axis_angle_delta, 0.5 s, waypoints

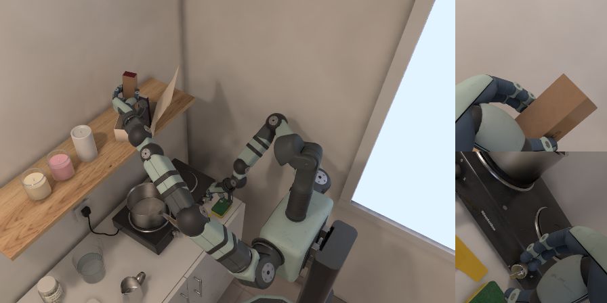R 465 -144 943, 0 -1 -100, 99 16 0, 32, tips 13 17 104, 20 62 105, 5 62 105, -9 34 55. L 668 69 1611, 36 -93 3, -93 -37 -4, 33, tips 11 -17 104, 20 -62 105, 5 -62 105, -9 -36 47. Camera -160 812 2466, 36 -59 -73, -84 -55 4

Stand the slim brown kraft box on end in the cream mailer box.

right position: 0.0 0.0 0.0; rotation: 0.72 0.66 0.23 0.1; gripper: 3.2; thumb: 0.0 0.0 0.0; index: 0.0 0.0 0.0; middle: -0.1 0.1 0.0; ring: 0.0 0.0 -0.1
left position: 5.8 -2.3 -2.7; rotation: -0.64 -0.26 0.72 5.3; gripper: 1.8; thumb: 0.4 -3.5 -1.4; index: -0.2 1.9 -0.5; middle: 0.0 1.9 -0.8; ring: 0.0 0.0 0.0
